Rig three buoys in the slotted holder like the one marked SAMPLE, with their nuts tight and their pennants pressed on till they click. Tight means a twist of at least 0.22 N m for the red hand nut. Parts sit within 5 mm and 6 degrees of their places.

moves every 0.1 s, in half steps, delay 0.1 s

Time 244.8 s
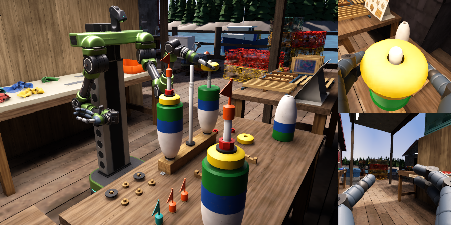C519 R372622591417462459461487591063t500459646i512539646m488540647e344635684 L556565616584549521524501403090t500554645i512447647m488446646e487613663

L499598504
L499580502
L499558502t500486500i500512500m500512500
L499534502500498500500t500495500i500504500m500504500
Lt500501500i500499500m500499500
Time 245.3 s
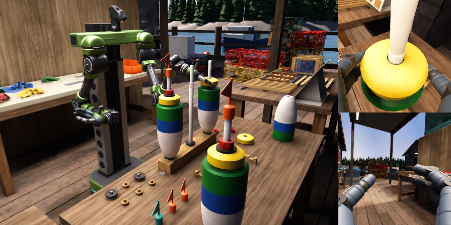C519 R372622591417462459461487591063t500459646i512539646m488540647e344635684 L556584616584549521524501403090t500554645i512447647m488446646e484624672

Lt500502500i500498500m500498500
Lt500503500i500497500m500497500
Lt500504500i500496500m500496500
Lt500508500i500492500m500493500
Lt500506500i500494500
hold
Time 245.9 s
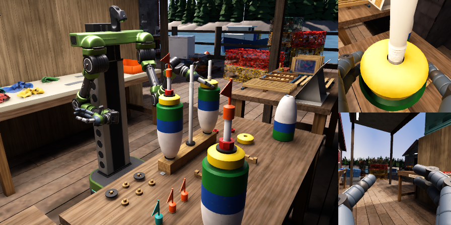C519 R372622591417462459461487591063t500459646i512539646m488540647e344635684 L556586616584549522525501403104t500561645i512440647m488440646e484624672

L496496502m500499500
L471482496
L444466488
L421454482
L422448483503500500500t500503500i500496500m500497500
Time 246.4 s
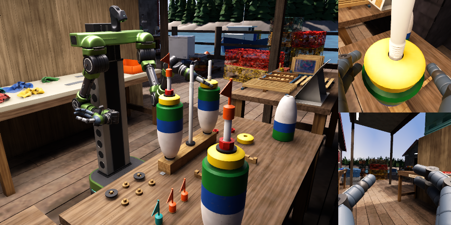C519 R372622591417462459461487591063t500459646i512539646m488540647e344635684 L550582614584549522525501403108t500563645i512438647m488438646e480622668

L468434494510504498500t500512500i500488500m500488500
L526422509518508497500t500520495i500480495m500480495
L574408524528510495500t500521492i500479492m500479492
L597400531534512495500
L606394536536514495500
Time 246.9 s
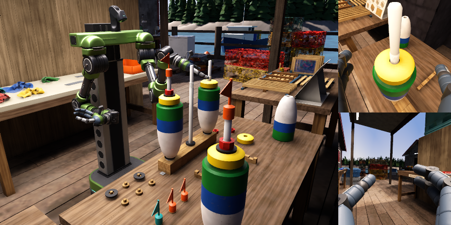C519 R372622591417462459461487591063t500459646i512539646m488540647e344635684 L551565615586544524520513403126t500583640i512418642m488418642e486610660

L608396540538516493500i500497498m500497498
L610404550543520490500
L614418561550522488500
L613446574557524486500
L608476580564524484500
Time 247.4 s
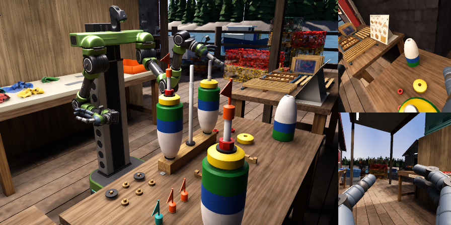C519 R372622591417462459461487591063t500459646i512539646m488540647e344635684 L577544625592530524509545411126t500588637i512413639m488413639e505596662

L592516577570524481500
L579544568571522479500
L562570554572522478500
L550584543574520479500
L541596532574518479500
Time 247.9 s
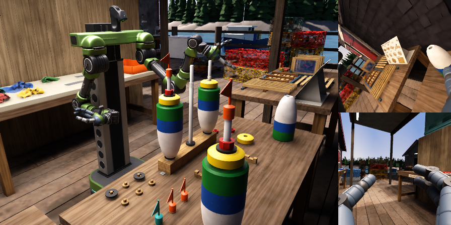C519 R372622591417462459461487591063t500459646i512539646m488540647e344635684 L596550640599504516506584446126t500588637i512413639m488413639e510609675

L536602529574516479500
L533606526574516479500
L530608526574516479500
L527608524574516479500
L526610519575516480500
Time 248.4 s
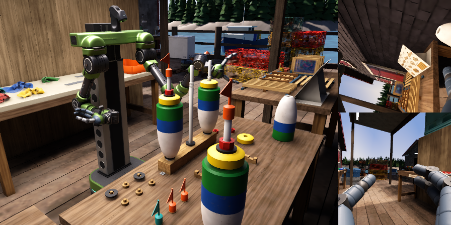C519 R372622591417462459461487591063t500459646i512539646m488540647e344635684 L605574646598483498517599499126t500588637i512413639m488413639e503629691

L525610517574514482500
L524612512575514483500
L523610507575512483500
L521610503575512483500
L521610497574510485500
